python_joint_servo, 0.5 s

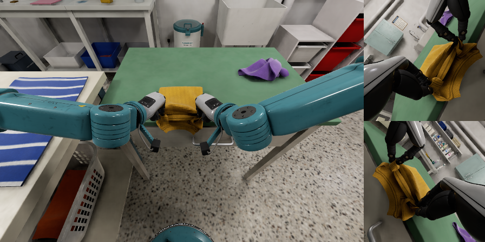R joints 120 32 -120 135 -158 72 -82, 512 -69 860, 37 0 -93, 84 41 34, 0, tips 16 36 125, 21 50 126, 9 52 128. L joints 100 40 -100 134 20 -77 79, 519 78 861, 38 0 -93, -85 40 -35, 0, tips 16 -37 125, 22 -50 126, 8 -49 126. Torso joints 175. Base. Head 0 52. Camera 204 0 1220, 62 0 -78, 0 -100 0
right.servo_j([2.093, 0.552, -2.100, 2.348, -2.761, 1.259, -1.436])
right.gripper.move(0.000)
right.move_thumb(0.016, 0.036, 0.125)
right.move_index(0.021, 0.050, 0.126)
right.move_middle(0.009, 0.052, 0.128)
left.servo_j([1.749, 0.690, -1.747, 2.339, 0.345, -1.344, 1.386])
left.gripper.move(0.000)
left.move_thumb(0.016, -0.037, 0.125)
left.move_index(0.022, -0.050, 0.126)
left.move_middle(0.008, -0.049, 0.126)
torso.move(0.175)
base.move(0.000, 0.000, 0.000)
head.move(0.000, 0.902)

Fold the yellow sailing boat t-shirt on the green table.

right.servo_j([2.093, 0.556, -2.101, 2.365, -2.765, 1.272, -1.431])
right.gripper.move(0.012)
right.move_thumb(0.015, 0.029, 0.124)
right.move_index(0.021, 0.064, 0.126)
right.move_middle(0.005, 0.064, 0.127)
left.servo_j([1.746, 0.697, -1.747, 2.358, 0.340, -1.356, 1.389])
left.gripper.move(0.012)
left.move_thumb(0.015, -0.029, 0.125)
left.move_index(0.021, -0.063, 0.126)
left.move_middle(0.004, -0.063, 0.125)
